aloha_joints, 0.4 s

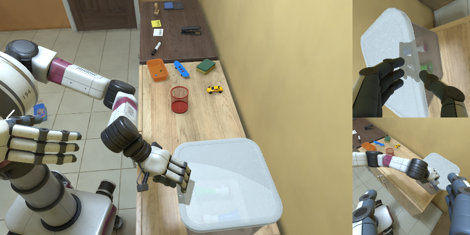R joints 170 57 50 129 -47 -41 84, 398 -110 515, 47 64 -61, 87 -47 17, 126, tips 0 -75 145, 23 74 147, 0 74 147, -23 74 147. L joints 66 5 122 89 26 97 -124, 643 -27 239, 64 -4 -77, -77 4 -64, 27, tips 0 24 145, 23 -21 147, 0 -21 146, -23 -21 147. Torso joints 337. Camera 711 -366 903, -14 66 -74, 98 20 -1
[1.153, 0.090, 2.132, 1.554, 0.457, 1.688, -2.163, 0.21, 0.000, 0.024, 0.145, 0.023, -0.021, 0.147, 0.000, -0.021, 0.146, -0.023, -0.021, 0.147, 2.960, 0.995, 0.872, 2.244, -0.828, -0.724, 1.466, 1.00, 0.000, -0.075, 0.145, 0.023, 0.074, 0.147, 0.000, 0.074, 0.147, -0.023, 0.074, 0.147, 0.337]

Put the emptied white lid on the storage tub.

[1.174, 0.092, 2.128, 1.559, 0.474, 1.698, -2.155, 0.20, 0.000, 0.023, 0.145, 0.023, -0.022, 0.147, 0.000, -0.021, 0.147, -0.023, -0.021, 0.146, 2.960, 0.995, 0.873, 2.243, -0.827, -0.725, 1.465, 1.00, 0.000, -0.075, 0.145, 0.023, 0.074, 0.147, 0.000, 0.074, 0.147, -0.023, 0.074, 0.147, 0.337]
